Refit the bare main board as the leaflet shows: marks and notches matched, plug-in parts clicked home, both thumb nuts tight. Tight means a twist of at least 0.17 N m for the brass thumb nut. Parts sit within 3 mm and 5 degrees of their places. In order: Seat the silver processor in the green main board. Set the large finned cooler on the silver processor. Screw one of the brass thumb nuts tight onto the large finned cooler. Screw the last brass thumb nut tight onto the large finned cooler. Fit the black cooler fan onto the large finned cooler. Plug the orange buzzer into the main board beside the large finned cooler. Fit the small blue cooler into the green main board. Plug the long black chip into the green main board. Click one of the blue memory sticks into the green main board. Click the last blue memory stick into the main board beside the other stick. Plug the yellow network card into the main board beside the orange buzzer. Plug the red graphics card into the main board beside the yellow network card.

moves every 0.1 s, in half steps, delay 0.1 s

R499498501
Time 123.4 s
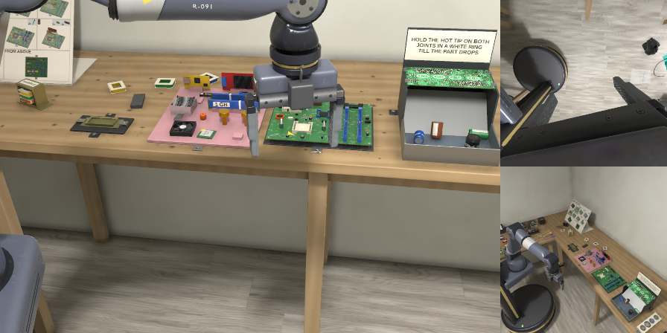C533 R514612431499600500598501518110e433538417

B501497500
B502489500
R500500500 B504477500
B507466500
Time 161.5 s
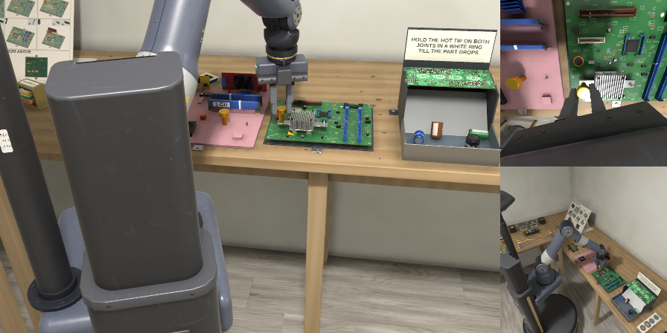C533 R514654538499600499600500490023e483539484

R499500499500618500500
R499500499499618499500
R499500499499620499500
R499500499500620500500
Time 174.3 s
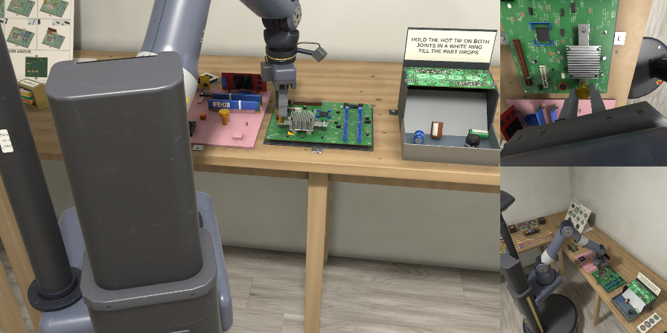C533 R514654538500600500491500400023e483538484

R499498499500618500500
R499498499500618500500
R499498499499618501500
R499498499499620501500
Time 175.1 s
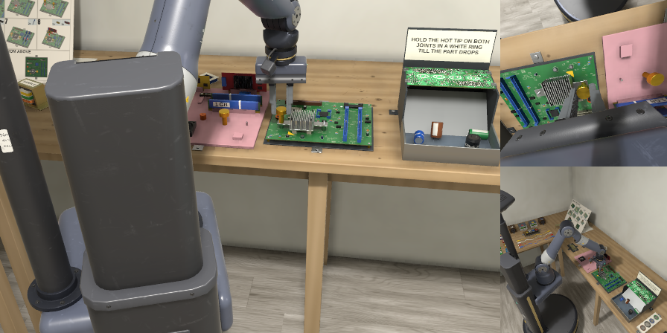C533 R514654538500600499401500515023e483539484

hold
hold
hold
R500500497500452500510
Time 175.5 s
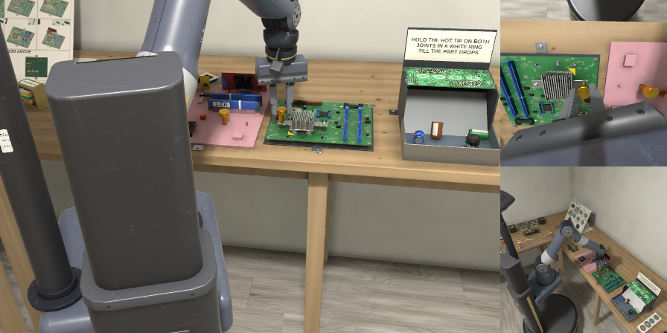C533 R514654538500600499401500485023e483539484

R500498497500404500509
R499498499500386500500
R500498500500384500500
R500500500500384500500
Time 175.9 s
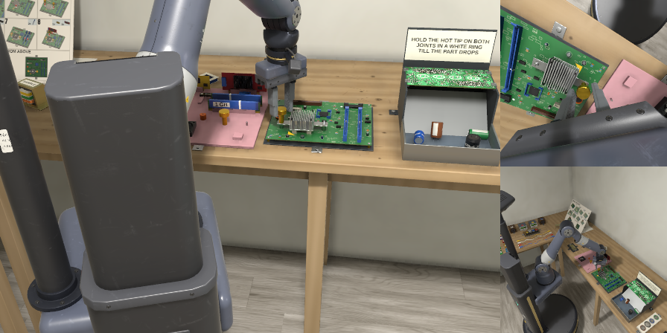C533 R513654538500600499432499427032e482538484

R500500500500390500500
R499500499500434500500
R500498500500476500500
R501498499
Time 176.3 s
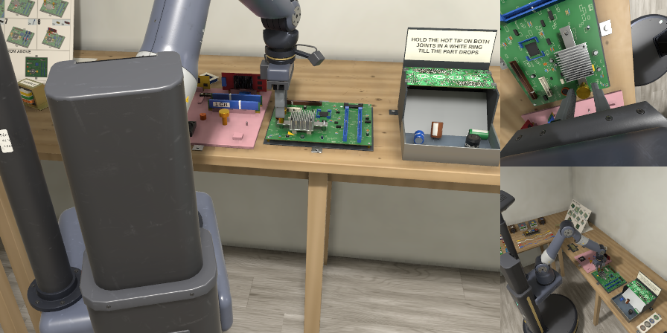C533 R513654538500600499488499401032e483539484

hold
hold
hold
R499500499500546500468
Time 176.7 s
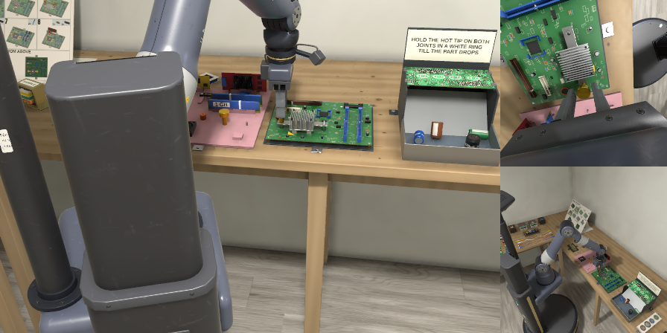C533 R514654538500600499488499401032e483539484

R499500499500594500500
R500498500500612500500
R499498499500606500500
R499498499500568500500
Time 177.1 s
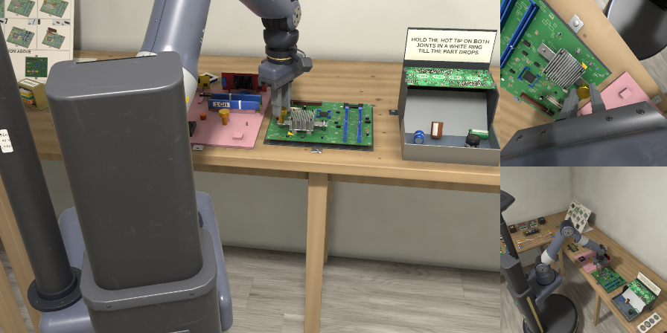C533 R514654538500600499425500434023e483539484

hold
hold
hold
R500498497500548500500
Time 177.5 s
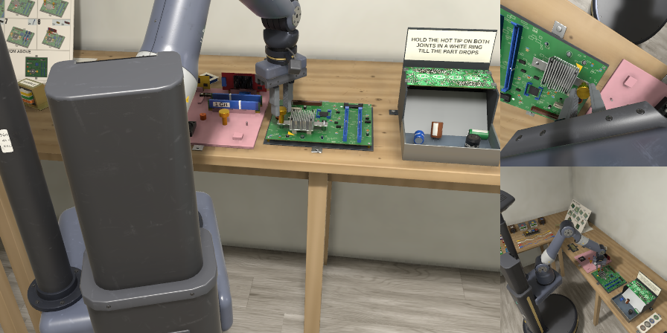C533 R514654538500600499418500443023e483539484

R500498497500596500500
R499498499500614500500
R499498499500608500500
R500500500500570500500
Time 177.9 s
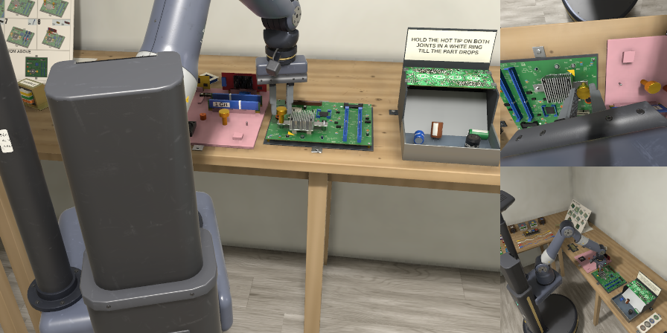C533 R514654538500600499401500513024e483538484

R500500500500528500500
hold
hold
R500500500500502500510
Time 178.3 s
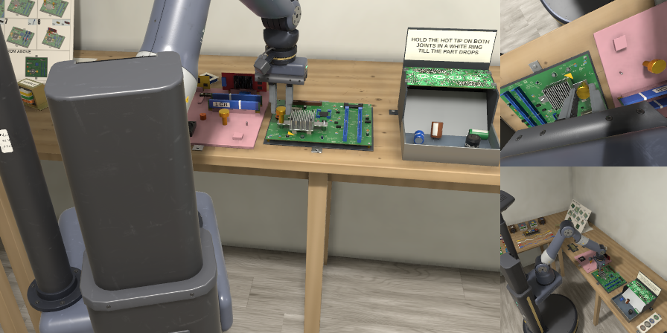C533 R514654538500600499403500524023e483539484

R500500500500500500508
hold
R500498497
R500496497
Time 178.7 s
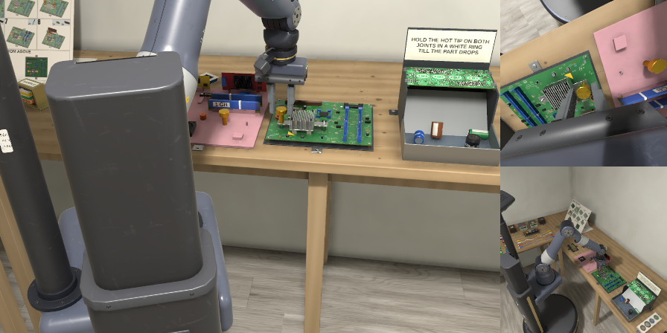C533 R514654538500600499403500524031e483539484

R499490499
R499482499
R497474500500494500500
R493474501500484500500
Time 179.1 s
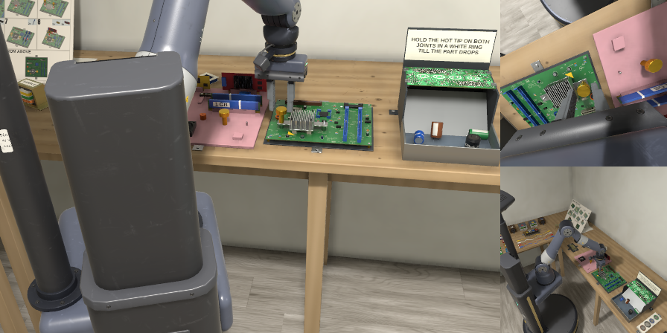C533 R513651538500600499403500523031e482537482

R484482503500458500500
R476494506500432500500
R468498507500416500500
R466500507501410501503
